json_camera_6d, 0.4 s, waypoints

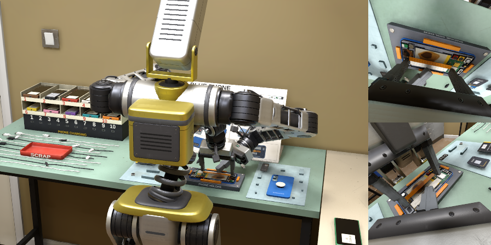R 132 170 1974, -73 61 -30, -56 -29 77, 0. L 122 172 1948, 8 77 63, -96 -10 25, 100. Base. Camera 871, 1 -94 -34
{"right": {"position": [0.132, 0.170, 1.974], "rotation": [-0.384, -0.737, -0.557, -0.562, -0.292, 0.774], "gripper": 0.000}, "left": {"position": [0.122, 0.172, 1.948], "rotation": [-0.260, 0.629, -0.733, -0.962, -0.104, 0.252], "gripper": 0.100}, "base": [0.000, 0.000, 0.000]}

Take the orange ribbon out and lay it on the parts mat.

{"right": {"position": [0.134, 0.184, 1.976], "rotation": [-0.410, -0.723, -0.556, -0.561, -0.281, 0.779], "gripper": 0.000}, "left": {"position": [0.122, 0.159, 1.944], "rotation": [-0.260, 0.627, -0.735, -0.962, -0.106, 0.250], "gripper": 0.093}, "base": [0.000, 0.000, 0.000]}
